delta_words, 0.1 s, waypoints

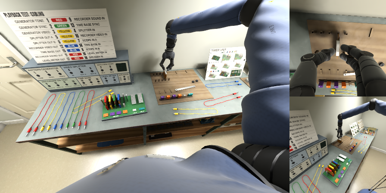R 211 588 816, 0 100 0, 99 0 13, 14, tips 0 -19 176, 15 18 178, -15 17 178. Base. Head -7 52. Camera 712, 0 79 61, 100 0 0

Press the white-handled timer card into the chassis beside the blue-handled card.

R right 0 open 1t500499500i500500499m500500500 B500500500 E500499
